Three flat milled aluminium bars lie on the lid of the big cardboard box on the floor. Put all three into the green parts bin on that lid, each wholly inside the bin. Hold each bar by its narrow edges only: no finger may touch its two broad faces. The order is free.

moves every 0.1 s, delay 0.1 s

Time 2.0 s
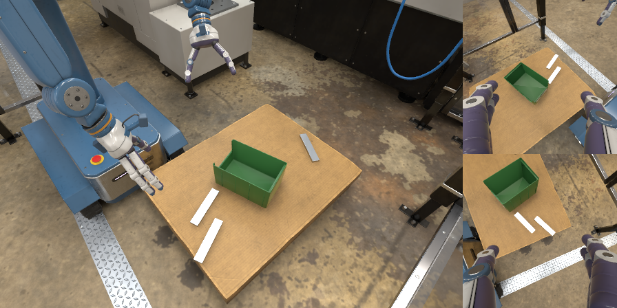C551 R448635345541591501534486407126t500425646i512574647m488574647e393508368 L482628432517570431401513489126t500575645i512426647m488426647e483512502

hold
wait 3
L498498502
L498498503
L498498503
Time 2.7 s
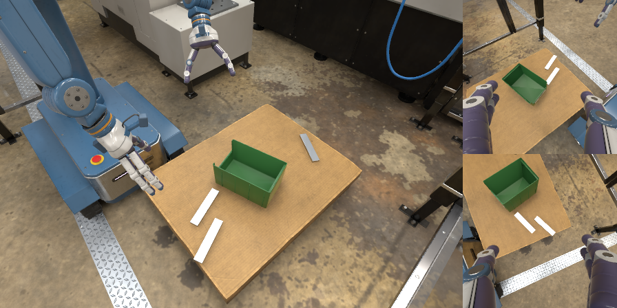C551 R448635345541591501534486407126t500425646i512574647m488574647e393508368 L481628432516570431401512490126t500575645i512426647m488426647e484512499

hold
hold
R492498500500501500500 L501497491500503499500t500490500i500511500m500511500
R489495494501502500500 L503496478499507499500t500488500i500512500m500512500
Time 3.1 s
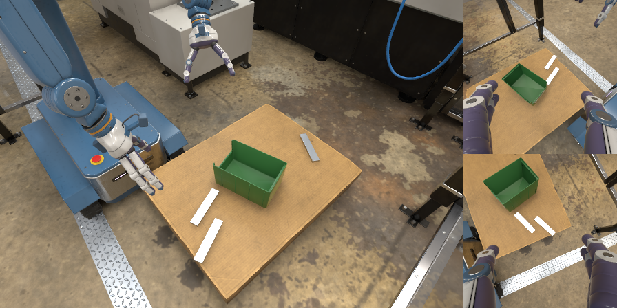C551 R448635345541591501534486407126t500425646i512574647m488574647e393508368 L481628432516570431401512490126t500575645i512426647m488426647e484512500

R486490486501504499500 L504496465499510499500t500489500i500511500m500511500
R483485479501506498500 L505496457499512499500t500492499i500510499m500510499
R480479473502508496500 L504496453499512499500t500493500i500511500m500511500
R476476470503509496500 L504496452499512499500t500494500i500511500m500511500
